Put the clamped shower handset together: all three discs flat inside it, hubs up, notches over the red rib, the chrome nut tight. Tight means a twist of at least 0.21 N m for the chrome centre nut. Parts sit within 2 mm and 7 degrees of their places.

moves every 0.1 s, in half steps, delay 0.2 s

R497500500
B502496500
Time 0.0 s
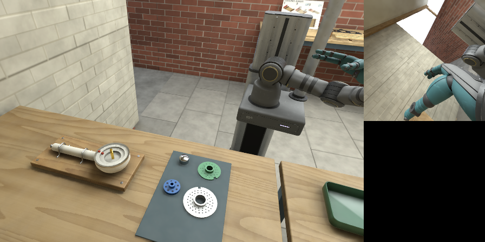C536 R602545388403483483483499599081t513490603i518589604m503590605e658595437

B507487500
B513474500
B518461500
B523452500
B526447500
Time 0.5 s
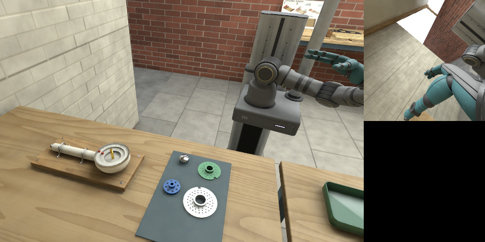C536 R594545388403483483483499599081t513490603i518589604m503590605e652595437

B527446501
B525448501
B522454500
B518463500
B513474500
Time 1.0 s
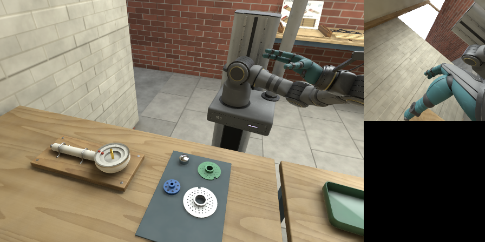C536 R563545386403483483483499599081t513490603i518589604m503590605e622595435

B506487500
hold
hold
hold
hold
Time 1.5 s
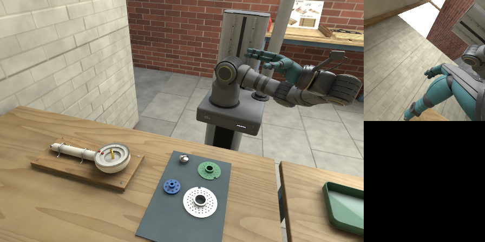C536 R553545386403483483483499599081t513490603i518589604m503590605e609595434

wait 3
Ri499500500m500489500
Ri497500500m500467492
Ri496500500m501452473
Ri496500500m502459461
Rm502478465
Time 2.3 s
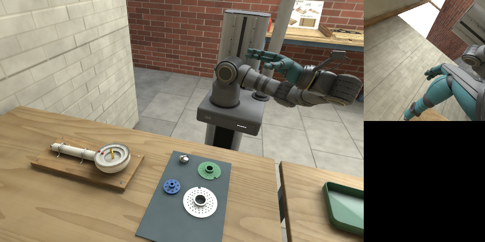C536 R553545386403483483483499599081t513490603i517589604m503578605e609595434

hold
hold
hold
R494500498501500498500
R478506489508494491500m500500499
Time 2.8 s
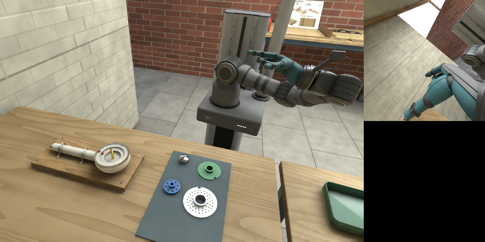C536 R553545386403483483483499599060t513490603i513588604m505537563e609595434

R444522471520486473500
R404550446537472453500e501474498
R374584423550454435500
R364618404555436426500e503454503
R379646396553422424500e502446504
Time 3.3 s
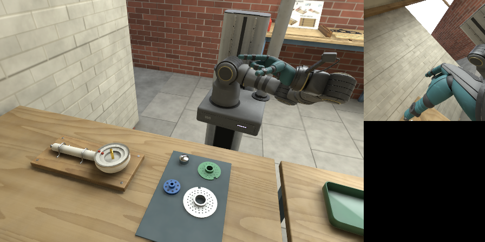C536 R544549380403499475475491596060t513489603i513588604m505537562e609593434

R407658396542414431500e500446506
R441656409528414442500e501440511
R467634428513420456500e501440514
R484608447503434471500e500448513
R494578466499450483500e498456512
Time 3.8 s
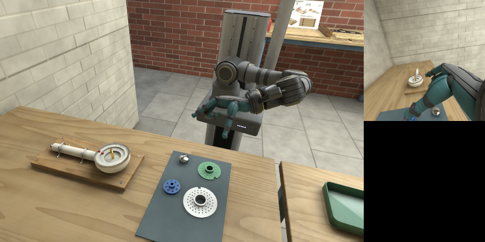C536 R521582357445559441421488561060t513489603i513588604m505537562e609581434

R498550480496468492500e498468509
R499526492497482495500e498478506
hold
R497502500498498499500
hold
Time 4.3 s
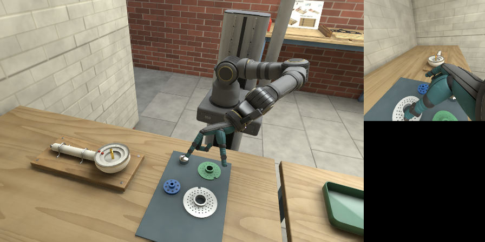C536 R521600349478565427404499529060t513489603i513588604m505537562e608573436

hold
hold
hold
R494500500
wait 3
R478514505500498500500t500502501i500498501
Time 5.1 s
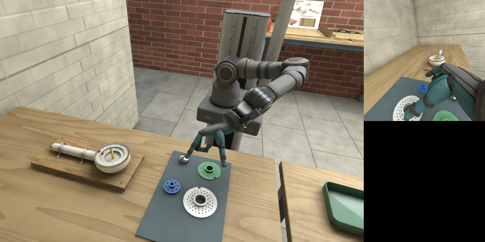C536 R520600349479564426404500528060t513489603i513588604m505537562e608572436

R457528511499496502500t500507501i500492501
R437540515497494500500t500511501i500488501
R431544517497494500500t500512501i500488500
R428546518497494500500i500489500
R428546518497494500500t500507500i500489500
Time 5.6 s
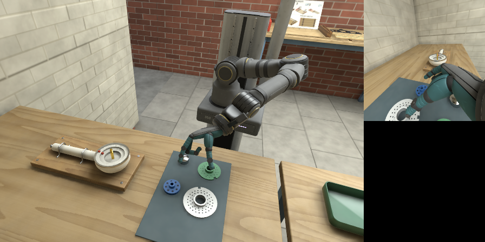C536 R513605350480563425403500525049t513496604i513578606m505537562e605569434

R436540517497494500500t500504498i500488500
R452530514t500507499i500489500
R472516508500496500500t500508500i500495500
R487506503500498500500t500510500i500495500
Rt500511500
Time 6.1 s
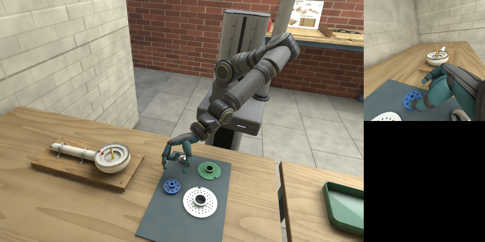C536 R499614354483562423402500521028t513508605i513561606m505537562e587551430

Rt500502499i500494499
Rt501514497i502483495m500500498
R498500499t500503500i499500500m500499500
R500504487t501510498i501493498m500500499
R501510477t499498501i498509502m500500501
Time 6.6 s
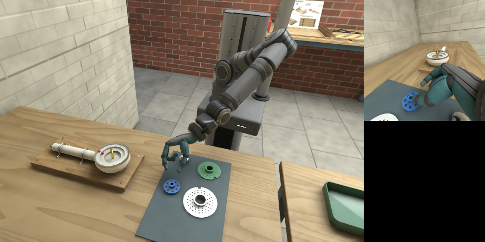C536 R499615354484562423402500521010t513521604i514550603m505537561e584549430

R502516470i499506501
R502518470
R502522476
R501528483
R499528492
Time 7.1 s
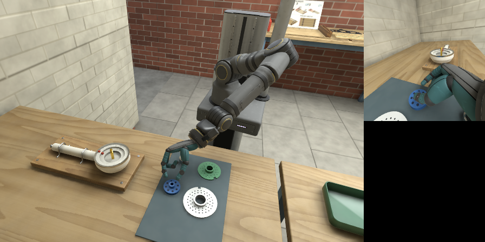C536 R499617348484562423402500521013t513521604i513557605m505537562e586555426

R498522496
R497512500
hold
R499500502
hold
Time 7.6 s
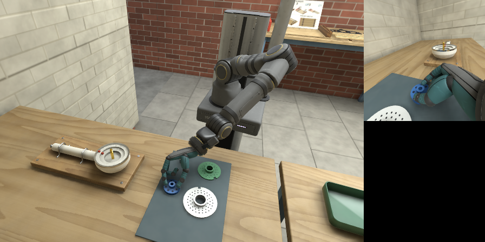C536 R499622346484562423402500521014t513521604i513558605m505537562e585559424

hold
Rt500506500i500495500
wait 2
Rt500504500i501495500
Rt500501500i501498500
Rt500505498i501494498m500500499
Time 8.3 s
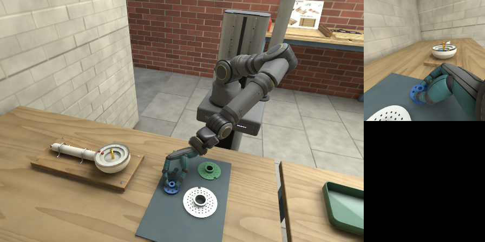C536 R499622347484562423402500521007t513525605i513554606m505537562e585558424

Rt500509497i501491497m500500497
Rt500510497i501491497
R498494499t500508498i501493498m500500497
R499484502t501506499i501495499m500500497
R499468502
R499452502m500500497
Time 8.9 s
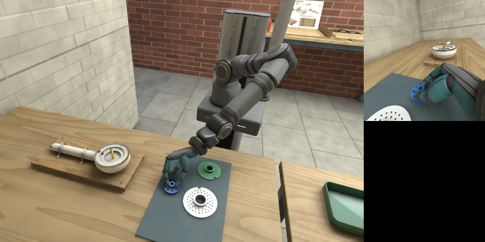C536 R499622347484562423402500521006t513526604i513552605m506537559e585558424

R493444502
R486444504
R482456506
R486476504
hold
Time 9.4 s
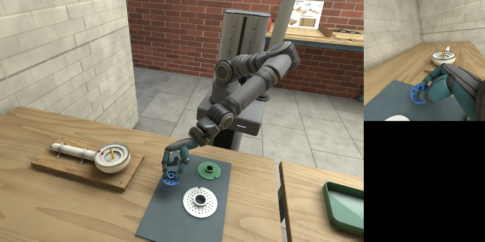C536 R499612347484562423402500521006t513526605i513553605m506537556e588557426

hold
hold
R481482507500494500500
R462464515500486500500
R436446527498482499500
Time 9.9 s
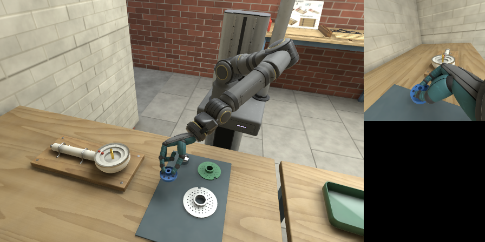C536 R497609347484562423402500520006t513526605i513553605m506537556e587555427

R420438532498482499500i500493498m500500499
R411448535500482500500t501508498i501492498
R408466535500482500500t500509497i501491497m500501498
R409484536500484500500t501511497i502490497e379476557
R412494536498484499500t501512496i502489496e391492552
